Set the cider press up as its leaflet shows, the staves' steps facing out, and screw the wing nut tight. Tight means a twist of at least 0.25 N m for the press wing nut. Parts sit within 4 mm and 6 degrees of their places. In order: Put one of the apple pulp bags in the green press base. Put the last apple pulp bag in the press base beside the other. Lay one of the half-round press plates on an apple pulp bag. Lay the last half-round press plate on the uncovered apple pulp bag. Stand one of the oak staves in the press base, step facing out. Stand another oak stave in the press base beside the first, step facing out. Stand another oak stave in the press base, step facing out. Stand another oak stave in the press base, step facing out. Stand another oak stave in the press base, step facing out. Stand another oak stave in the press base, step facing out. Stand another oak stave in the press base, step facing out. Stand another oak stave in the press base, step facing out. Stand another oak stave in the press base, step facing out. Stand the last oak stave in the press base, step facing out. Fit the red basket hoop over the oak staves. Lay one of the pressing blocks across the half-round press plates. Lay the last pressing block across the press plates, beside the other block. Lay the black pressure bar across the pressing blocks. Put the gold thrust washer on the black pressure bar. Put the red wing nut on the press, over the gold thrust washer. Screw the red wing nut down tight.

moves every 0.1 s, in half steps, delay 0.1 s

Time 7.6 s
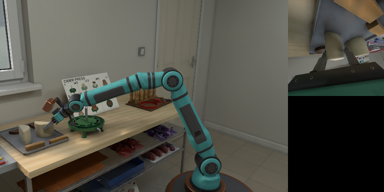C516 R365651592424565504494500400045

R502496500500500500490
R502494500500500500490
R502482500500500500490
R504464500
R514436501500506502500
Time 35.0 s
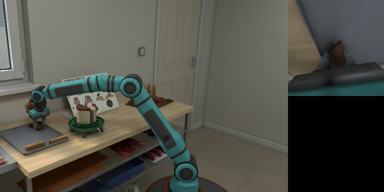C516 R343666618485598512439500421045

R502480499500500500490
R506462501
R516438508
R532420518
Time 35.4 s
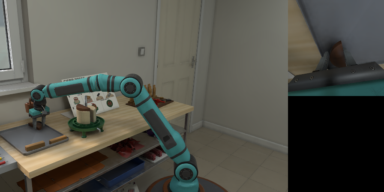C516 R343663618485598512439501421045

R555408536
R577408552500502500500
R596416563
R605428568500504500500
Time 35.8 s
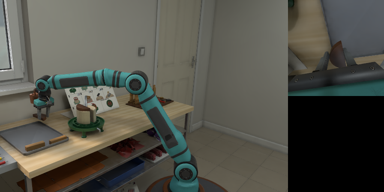C516 R353647625484598512439500421045

R611438568500504500500
R614442568500504500500
R620444560500504500500
R624444549500504500500
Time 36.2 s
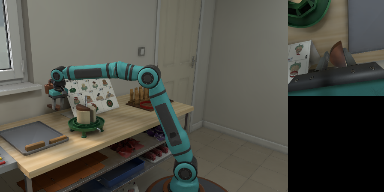C516 R370637636484598512437500422045

R630446533502504499500
R635448518502504499500
R635452499502504499500
R636454484500504500500
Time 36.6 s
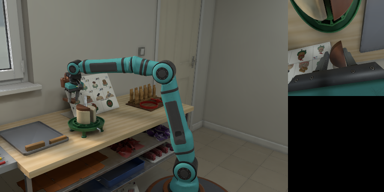C516 R394628643485598513435500424045

R633460467500504500500
R629466454500504500500
R616478441501504499500
R594492432
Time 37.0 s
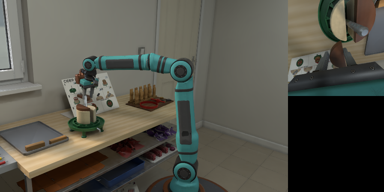C516 R418621639484598513433500425045

R559514428499504499500
R523528430
R496532446
R487526463
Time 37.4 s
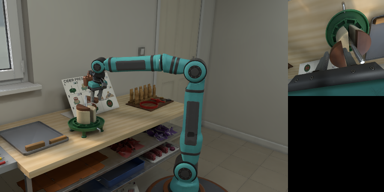C516 R430622626485598514432500427045

R491514481
R497504491
hold
hold
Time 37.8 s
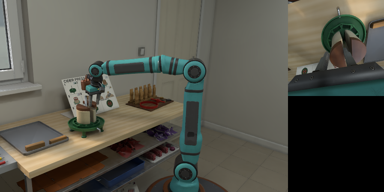C516 R428626621486598514432500427045

R499502499500502500500
R493508496501504501500
R495514494
R500514497499502501500
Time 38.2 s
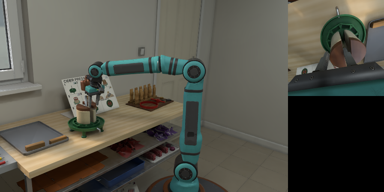C516 R427627621486598514431500428045

hold
hold
hold
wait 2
R503498500501500501510
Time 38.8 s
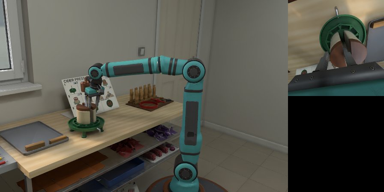C516 R427629620485598513430499428045

R503498500501500501508
hold
hold
R501490499
R501476499
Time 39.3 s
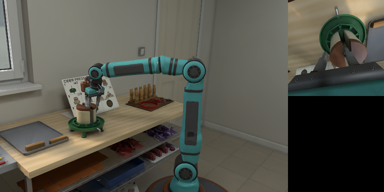C516 R427629621485598514430499428053

R504460501
R507452504500502500500
R514452514499506499463
R525458529499510499500
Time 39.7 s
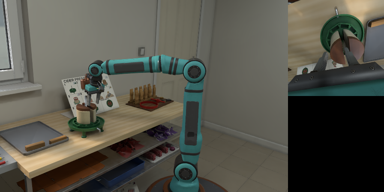C516 R427624621485598514430499429053

R545468554499516499500
R567476578497524497500
R584486598497532497500
R593496610497538497500
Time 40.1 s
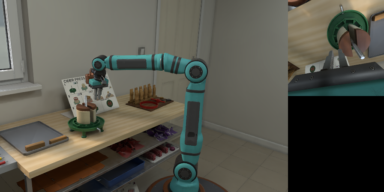C516 R436617632488598514422499437016

R599502615497540498500
R600508617496540495500
R597510620496538495500
R593512624497540496500
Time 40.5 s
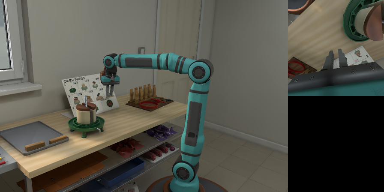C516 R451618650492599513410499456016

R587514628497540497500
R581514632497540497500
R570514636495540496500
R563512638496542499500
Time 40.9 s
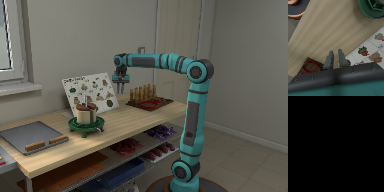C516 R468621676497599511402499482016

R552514641496542499500
R545514644496542500500
R535514648496540498500
R527514651496540498500
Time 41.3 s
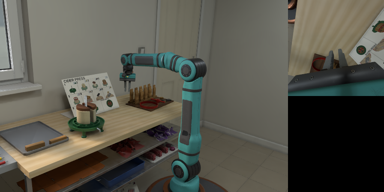C516 R477623698499600508400499506016

R518514651496540498500
R514514650496540501500
R509516650496540501500
R509516651496538501500
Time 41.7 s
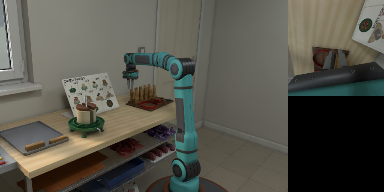C516 R481626729501600503406500534016

R507520643496536501500
R505522630498534501500
R505522602498528501500
R502520569500518500500
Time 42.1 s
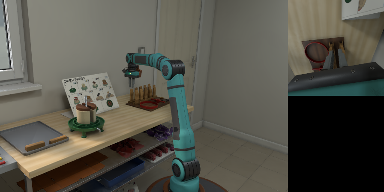C516 R482629753501600501415500552016

R503516537501510502500
hold
hold
R499498498
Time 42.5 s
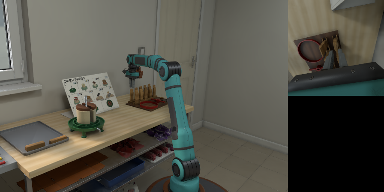C516 R482633762500600500420500559016

hold
hold
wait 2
R498496494
hold
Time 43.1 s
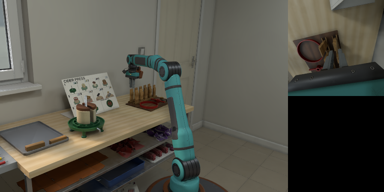C516 R482633763500600500420500559016

hold
hold
R498508497
R496518498
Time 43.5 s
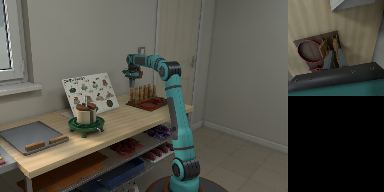C516 R482633762500600500420500559016

R496526498500502500500
R496524498500502500497
R498516497
R499506496500500500497
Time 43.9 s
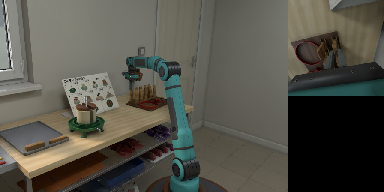C516 R481638762500600500420500560013

hold
R500496497500500500497
hold
R499494498
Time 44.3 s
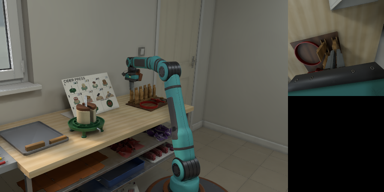C516 R481638762500600500420500560007

R500482497
R500468497500500500497
R499458496500498500500
R496456491500494500500
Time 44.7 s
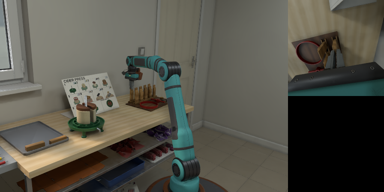C516 R481635762500600500420500560006

R484460475500484500507
R471468454500470500500
R453472428500450500500
R441476407500434500500
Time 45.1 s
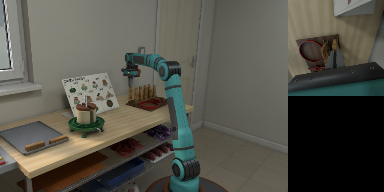C516 R478629757500600500413500549006

R431476389500424500500
R425478383500418500500
R423482378500414500500
R422484377500414500500
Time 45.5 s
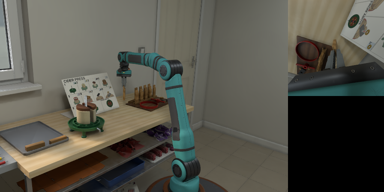C516 R465625738501600500400501502006

R422484376500414502500
R421484377500414502500
R421484377497412501500
R422484379498412499500
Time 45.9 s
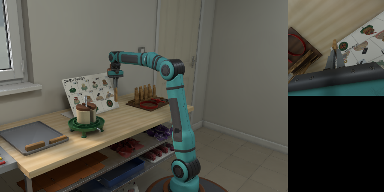C516 R451623715501600501414501449006

R421484378499412502500
R422484379499414501500
R423484377498414501500
R423484378498414501500
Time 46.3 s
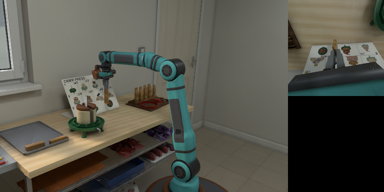C516 R436620693500600501454501411006

R423484377498412501500
R421484379498412501500
R422486379500414500500
R422486379500414502500
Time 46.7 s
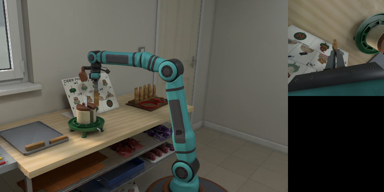C516 R421618671500600501508501400006

R424486377500414502500
R426488376498412501500
R432496375497414501500
R442504375497416501500
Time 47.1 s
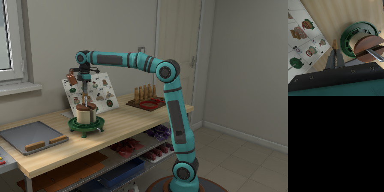C516 R407616648499600501560501420006

R460514387499428502500
R480522405499442501500
R500526434498464501500
R512524461498480501500
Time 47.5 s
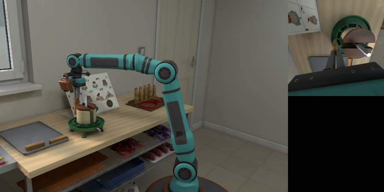C516 R400619628499600501588501453006

R513514482
hold
hold
hold
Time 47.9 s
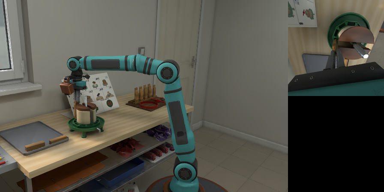C516 R402622625499600500590501457006

hold
hold
R505496502
R506498504
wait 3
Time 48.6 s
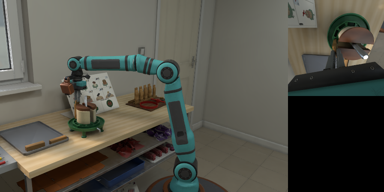C516 R402622625499600500590501457006

R504500500
R505504502
R505508502
R504508500
R502508499
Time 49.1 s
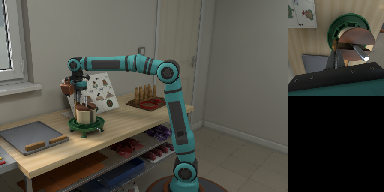C516 R402624626499600500590501457006

R502506499
hold
hold
R504498500
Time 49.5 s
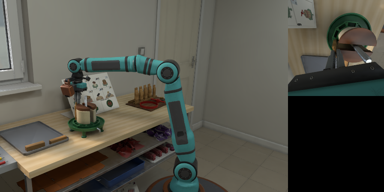C516 R402625626499600500590501457006

hold
hold
R502496499500500500510
R502496499500500500508
hold
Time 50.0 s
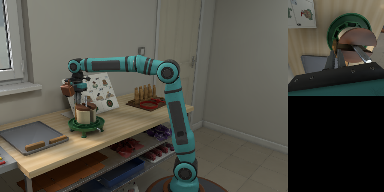C516 R402625626499600500590501457016

R503498501
R503496501
R503484501
R505472502
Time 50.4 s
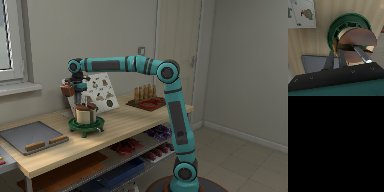C516 R402625626499600500590501457014

R517470516
R531474538500502500500
R551484571
R569490593500504500500
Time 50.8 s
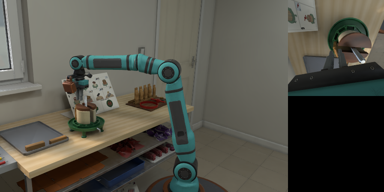C516 R406621630499600500590501457014

R581496612502506499500
R587500620502506499500
R591504622502506499500
R590508622
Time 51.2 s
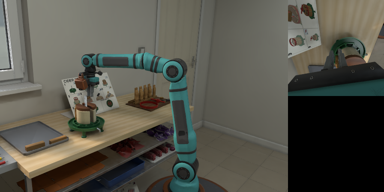C516 R420621650499600500589501454014

R592508623500506500500
R591506624502506499500
R590508624502506499500
R590508624502506499500
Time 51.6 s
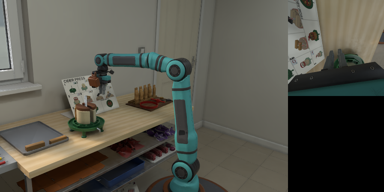C516 R436622673499600500587501451014

R589508624
R591508625501506497500
R590508625501506497500
R589508624502506499500
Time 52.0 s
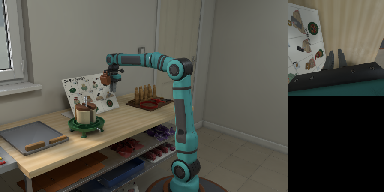C516 R452624695499600499585500448014

R588508624502506499500
R589508623
R590510625502506499500
R588510624502506499500
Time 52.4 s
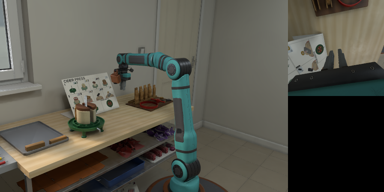C516 R468626718499600499584500445014

R589510623502506499500
R588514622
R583516613502504499500
R572518599502504499500
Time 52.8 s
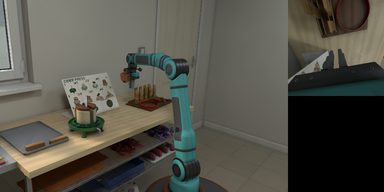C516 R484629741499600499582500443014

R552520573502504499500
R534518547
R515512521
R505504506
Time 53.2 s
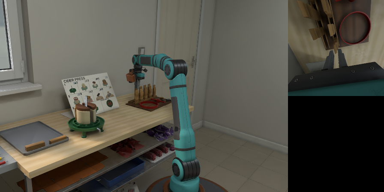C516 R493632754499600499581500441014

hold
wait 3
R496496495
hold
hold
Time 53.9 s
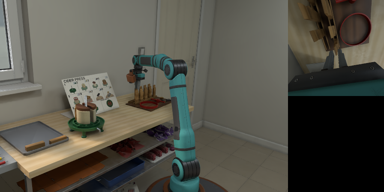C516 R493633754499600500581500441014

R499498496
hold
hold
R499508498500502497500
R498518497
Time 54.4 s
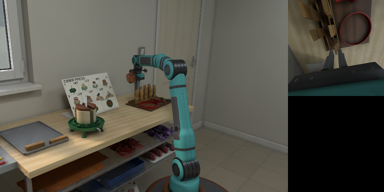C516 R493633754499600500581500441014

R496526498
R498524497502500499497
R499516498
hold
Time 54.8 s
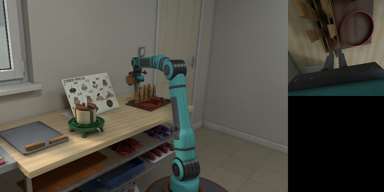C516 R493638754501600500580499440011

R500500497500500500497
hold
R500498497500500500497
hold
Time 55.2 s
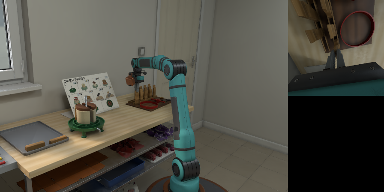C516 R493638754501600500580499440007

hold
R500494497500500500507
R500482497
R500466497
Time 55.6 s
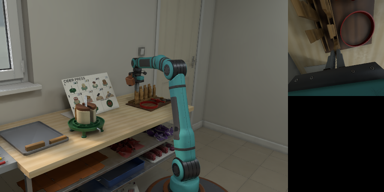C516 R493638754501600500580499440006

R499458496500504500500
R495458494501508502500
R486464481500524500500
R473468463500540500500
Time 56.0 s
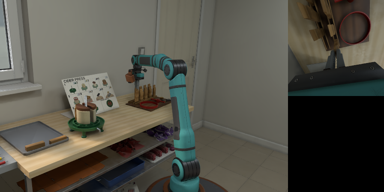C516 R492632753500600500578500437006

R451472436500560500500
R436474415500576500500
R422476396500588500500
R416476386500594500500
